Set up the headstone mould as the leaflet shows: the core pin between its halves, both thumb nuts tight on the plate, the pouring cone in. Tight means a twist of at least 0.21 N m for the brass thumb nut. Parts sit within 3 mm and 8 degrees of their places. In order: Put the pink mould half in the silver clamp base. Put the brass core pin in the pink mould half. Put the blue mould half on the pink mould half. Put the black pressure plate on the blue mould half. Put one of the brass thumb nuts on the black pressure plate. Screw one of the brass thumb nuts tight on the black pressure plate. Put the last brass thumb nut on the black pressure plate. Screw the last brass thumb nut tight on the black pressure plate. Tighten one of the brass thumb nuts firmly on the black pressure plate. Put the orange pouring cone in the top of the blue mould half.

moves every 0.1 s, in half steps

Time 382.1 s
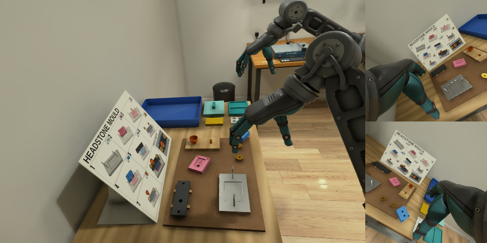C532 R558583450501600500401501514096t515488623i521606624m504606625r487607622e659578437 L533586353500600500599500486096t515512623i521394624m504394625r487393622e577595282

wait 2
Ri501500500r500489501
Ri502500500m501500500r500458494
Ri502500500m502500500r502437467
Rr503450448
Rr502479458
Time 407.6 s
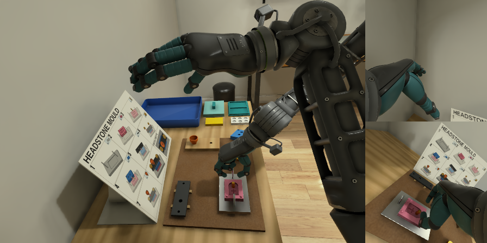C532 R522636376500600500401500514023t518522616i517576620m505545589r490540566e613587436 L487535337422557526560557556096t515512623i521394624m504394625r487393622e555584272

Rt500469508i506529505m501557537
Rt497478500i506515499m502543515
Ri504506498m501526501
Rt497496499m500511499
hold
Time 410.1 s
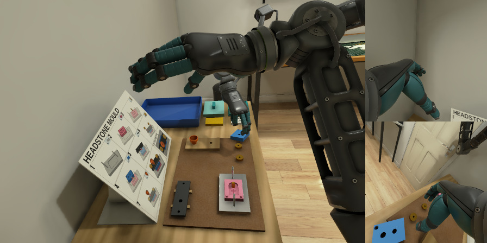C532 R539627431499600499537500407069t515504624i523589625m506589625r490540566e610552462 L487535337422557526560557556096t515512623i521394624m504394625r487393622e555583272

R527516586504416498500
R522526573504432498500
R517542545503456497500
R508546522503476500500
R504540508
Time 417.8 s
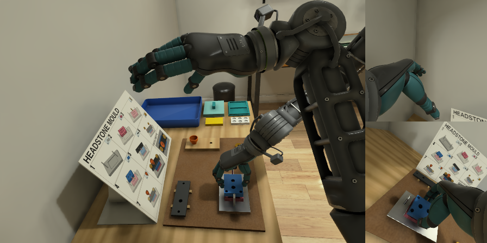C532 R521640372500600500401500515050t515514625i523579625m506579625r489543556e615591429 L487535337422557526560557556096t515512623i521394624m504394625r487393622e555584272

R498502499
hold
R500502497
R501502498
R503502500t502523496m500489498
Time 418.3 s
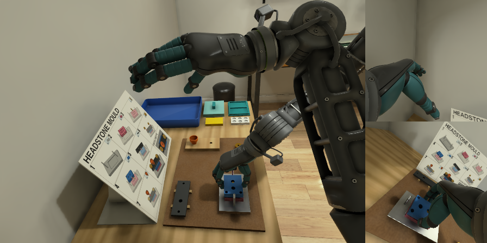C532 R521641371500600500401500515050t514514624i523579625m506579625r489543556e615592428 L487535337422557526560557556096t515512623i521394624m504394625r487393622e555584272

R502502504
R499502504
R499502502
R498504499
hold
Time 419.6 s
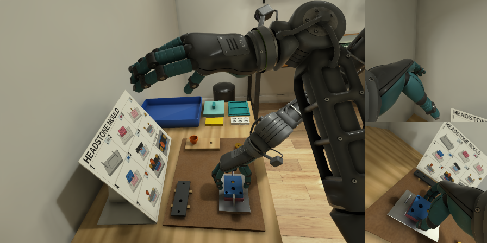C532 R521642372500600500401500515065t515507625i524587626m506587626r489542558e615592428 L487535337422557526560557556096t515512623i521394624m504394625r487393622e555584272

Rt500498500i500503500m500503500r501499505
R500496500r501499506
R500478500
R496456499r500499504e487492510
R480436499
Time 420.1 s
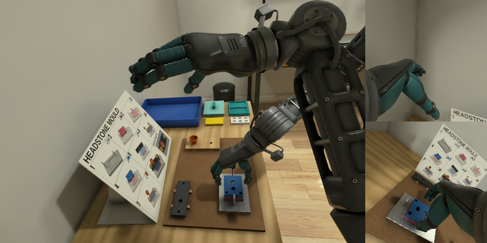C532 R521635372500600500401500515067t515506625i524588626m506588626r490540565e614591429 L487535337422557526560557556096t515512623i521394624m504394625r487393622e555584272

R457428498
R427448496
R403476497
R392492498
R390498497
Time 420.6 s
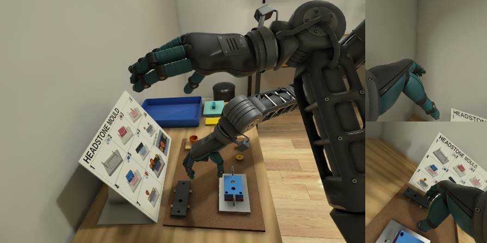C532 R498626371500600500401500515067t515506625i524588626m506588626r490540566e597590423 L487535337422557526560557556096t515512623i521394624m504394625r487393622e555584272

R396506496e424482462
R406514497
R435528500
R464542499
R487542500
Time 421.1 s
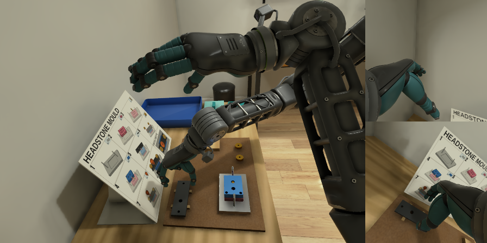C532 R480633370501600500401501514067t515506625i524588626m506588626r490540566e583586414 L487535337422557526560557556096t515512623i521394624m504394625r487393622e555584272

R497532500
R500518503
hold
hold
hold
hold
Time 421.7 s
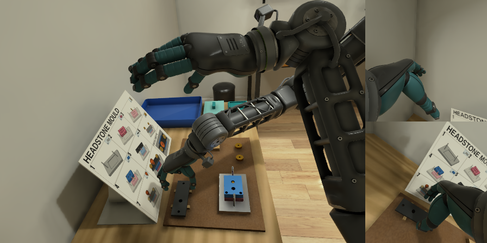C532 R480636370500600500401500515067t515506625i524588626m506588626r490540566e583587413 L487535337422557526560557556096t515512623i521394624m504394625r487393622e555584272

R499518510500498500500t500504500i500496500m500495500
R499538517
R500546516t500500499i500501500m500500499
R501540508t500506500i500498500m500497499r500500499
R500532503t500501500i500500499m500499500r500500501
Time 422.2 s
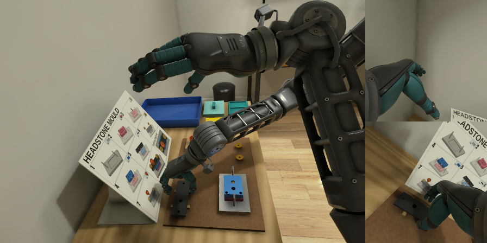C532 R480645373500600500401500514058t515511624i524585626m506584625r490540566e585588413 L487535337422557526560557556096t515512623i521394624m504394625r487393622e555584272

R499524502t500508500i500495500m500495500r500500499
R500514500t500499500i500499500m500501500r500500501
Rm500501500
hold
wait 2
Rt500505500i500495500m500495500r500500499
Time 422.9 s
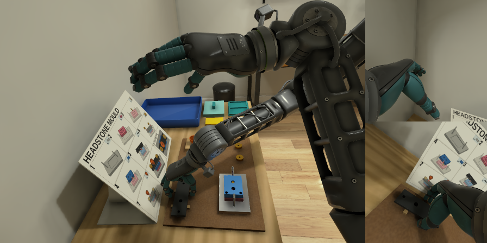C532 R480648373500600500401500514057t515511624i524583625m506583625r490540567e585588412 L487535337422557526560557556096t515512623i521394624m504394625r487393622e555584272

hold
Rt500505500i500495500m500495500
Rt500504500i500495500m500495500
Rt500504500i500495500m500495500
Rt500504500i500495500m500499500
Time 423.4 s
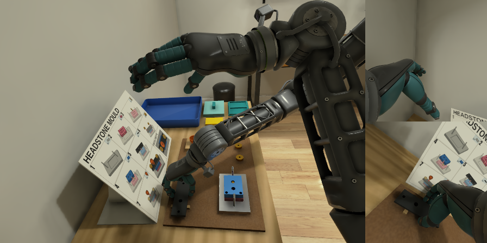C532 R480648373500600500401500514044t515517624i524575625m506577626r490540566e585588412 L487535337422557526560557556096t515512623i521394624m504394625r487393622e555584272

Rt500500499i500495500m500501500
Rt500505499i500497499m500497499
Rt501516497i499493498m500491498r500500498
Rt502527494i499489497m500486496r500500497
Rt503527493i498486497m499485495r500500497
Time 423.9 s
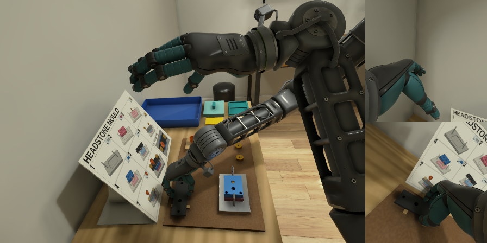C532 R480648373500600500401500514039t514521624i524574625m507576625r490540563e585588412 L487535337422557526560557556096t515512623i521394624m504394625r487393622e555584272

R501500498t503526493i498483496m499484495r500500497
Rr500500497
Rt504525493r500500497
Rr500501497
R503492500
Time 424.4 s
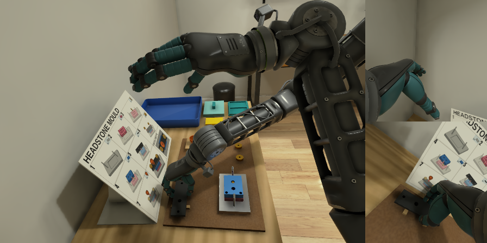C532 R479648373500600500401500513038t515521624i524574625m506576625r490541559e585588412 L487535337422557526560557556096t515512623i521394624m504394625r487393622e555584272

R503480500r500501498
R501462498
R498446499t502527492m500487496r500501498
R508430499e499490523
R527420502e509490533
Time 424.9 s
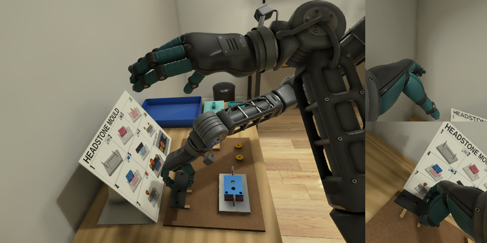C532 R481634373500600500401500514038t516520624i524573625m506574625r490542556e585587415 L487535337422557526560557556096t515512623i521394624m504394625r487393622e555584272

R554432504
R581462503
R601488501
R605498502
R601500501
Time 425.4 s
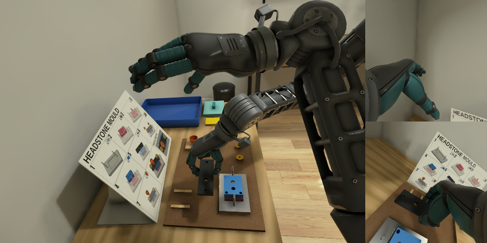C532 R504627374500600500401500514038t516520624i524573625m506574625r490542556e599589425 L487535337422557527561557556096t515512623i521394624m504394625r487393622e555584272

R595502502
R582506502e557496532
R564508502
R543512502
R524518499
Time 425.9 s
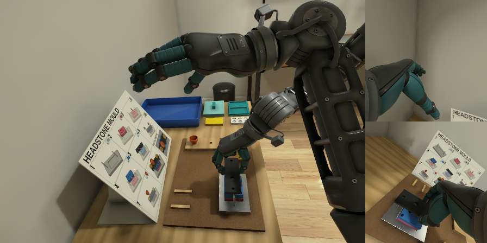C532 R522629374500600500401500514038t516520624i524573625m506574625r490542556e613589433 L487535337422557527561557556096t515512623i521394624m504394625r487393622e555584272

R510518501t501527492r500501500
R502508501501500498500
R500502500
hold
hold
hold
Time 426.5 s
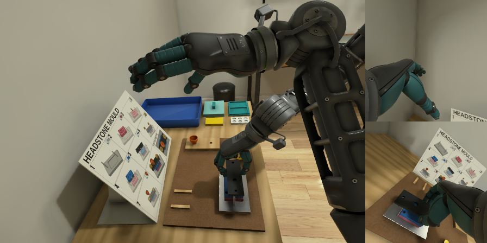C532 R523630374500600500401500514038t515520624i524573625m506574625r490543556e615589433 L487535337422557526560557556096t515512623i521394624m504394625r487393622e555584272

R497506503497502500500
R497512503496504502500
R497512503496504502500
R499506502
R497502500
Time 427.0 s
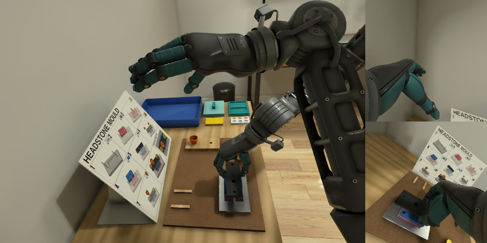C532 R522632375500600498401500516038t515520624i524573625m506574625r490543556e616589432 L487535337422557526560557556096t515512623i521394624m504394625r487393622e555584272

hold
R500502497
hold
R503502500
hold
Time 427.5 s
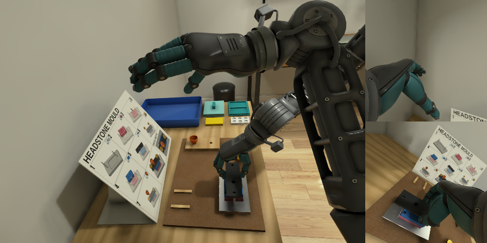C532 R522633375500600498401500516038t515520624i524573625m506574625r490543556e616589432 L487535337422557526560557556096t515512623i521394624m504394625r487393622e555584272

R502504501
R499506502
hold
R498502499
hold
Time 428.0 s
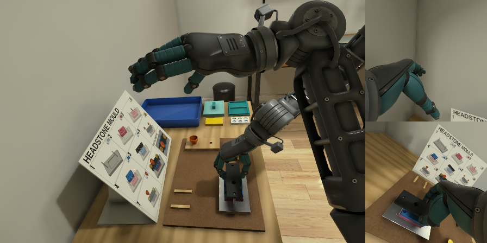C532 R522634375500600498401500516038t515520624i524573625m506574625r490543556e616590432 L487535337422557526560557556096t515512623i521394624m504394625r487393622e555584272

hold
R500508500
R500518500
R500520500
R500516500
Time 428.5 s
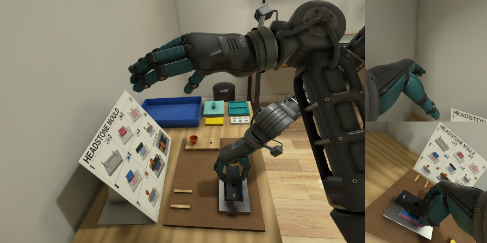C532 R522637375500600498401500516038t515520624i524573625m506574625r490543556e616590432 L487535337422557526560557556096t515512623i521394624m504394625r487393622e555584272

R500510500
hold
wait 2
Rt501514497i499492498m500493498
Rt500499500i500499500m500499500
Rt500498500i500502500m500502500
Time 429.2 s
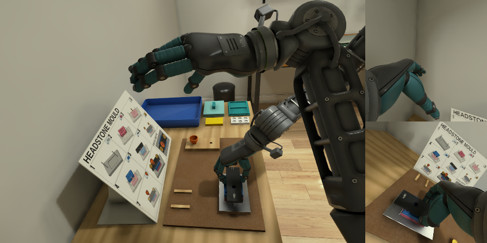C532 R522638375500600498401500516041t515518624i524574625m506574625r490543556e617590431 L487535337422557526560557556096t515512623i521394624m504394625r487393622e555584272

Rt500497500i500505500m500505500
Rt500493500i500509500m500509500r500499502
Rm500507500r500498506
Rt500496500i500503500m500503500r500497507
Rr500498506
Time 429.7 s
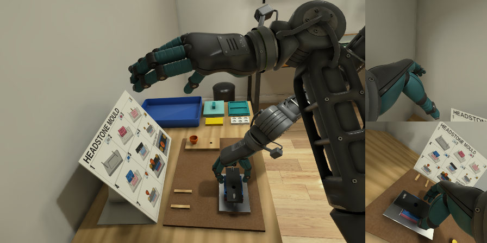C532 R522638375500600498401500516056t515511624i524582625m506583625r490540562e617590431 L487535337422557526560557556096t515512623i521394624m504394625r487393622e555584272

R500488500r500499504
R502466501
R504452511500488500500
R509450526500470500500r500500501
R515462547501446498500e509426591
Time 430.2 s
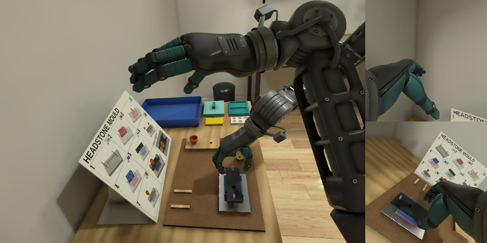C532 R523629378500600498400500501056t515511624i524582625m506582625r490540566e617586437 L487535337422557526560557556096t515512623i521394624m504394625r487393622e555584272

R522478561501424498500e514396611
R525490566501416498500
R523494559500422500500
R519498552500428500500e495406556
R516500550500430500500
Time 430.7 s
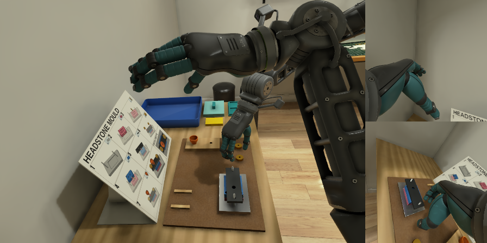C532 R529627392501600500420501441056t515511624i524582625m506582625r490540566e618560460 L487535337422557526560557556096t515512623i521394624m504394625r487393622e555584272

R514500551500434500500
R518504550500434500500
R520512554500430500500
R520518556499428502500
R516532543497444500500
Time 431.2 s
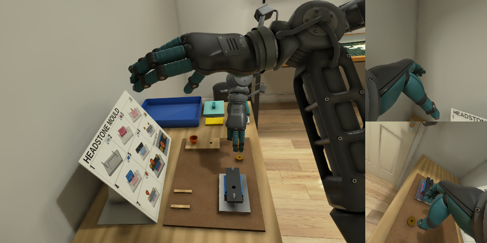C532 R534629408499600500475500403056t515511624i524582625m506582625r490540566e617553463 L487535337422557526560557556096t515512623i521394624m504394625r487393622e555584272

R511542525498464499500
R505542510501482498500
R500532503
R500518500
R500506500
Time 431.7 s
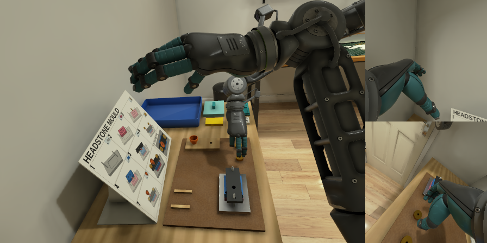C532 R535638410500600500487500401056t515511624i524582625m506582625r490540566e614558460 L487535337422557526560557556096t515512623i521394624m504394625r487393622e555584272

hold
hold
R500500500
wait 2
R499520502t500505500i500495500m500495500
R497538503
R499544502t500505500i500495500m500495500
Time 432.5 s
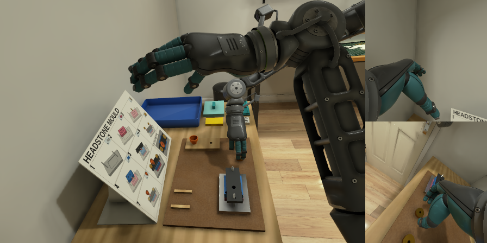C532 R535641410500600500487500401049t515515624i524578625m506579625r490540566e613560459 L487535337422557526560557556096t515512623i521394624m504394625r487393622e555584272

R499540502t500501500i500500501m500499500
R502532501t501508499i500496500m500497499r500501499
R500524500t500502500i500498500m500498500r500501500
R500512500t501509499i500494499m500495499r500500499
R500504500t500498501i500501500m500500501r500500501
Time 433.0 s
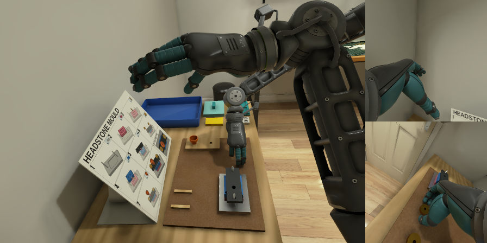C532 R535649410500600500487500401035t516522624i524573625m506573624r490540565e612564457 L487535337422557526560557556096t515512623i521394624m504394625r487393622e555584272

hold
hold
hold
Rt500506500i500495500m500495500
hold
Rt500506500i500495500m500495500
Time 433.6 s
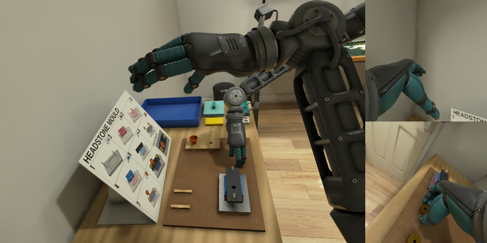C532 R535649410500600500487500401033t515523625i524571625m506571625r490541566e613564457 L487535337422557526560557556096t515512623i521394624m504394625r487393622e555584272

Rt500505500i500495500m500495500
Rt500505500i500495500m500495500
Rt500505500i500495500m500494500
Rt500506500i500495500m500494500
Rt500501500i500499500m500499500
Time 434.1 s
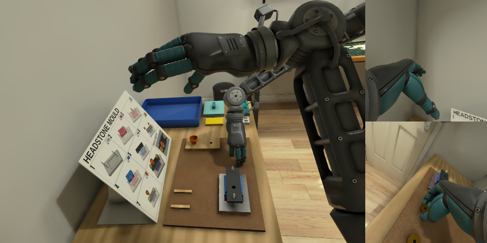C532 R535649410500600500487500401022t515528625i524565626m506565626r490541566e613564457 L487535337422557526560557556096t515512623i521394624m504394625r487393622e555584272

Rt500506498i500498499m500498498r500500499
Rt500511497i499497499m500496498r500500497
Rt501513496i499495498m500494497
Rr500500497
Ri499494499m499493498r500500497
